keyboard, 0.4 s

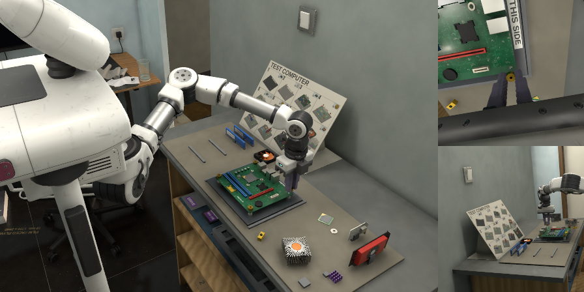R 224 757 919, 0 100 0, 83 0 56, 15. Base. Camera 827, 0 55 84, 100 0 0

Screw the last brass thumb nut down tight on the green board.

> a1 f2 w2 x15
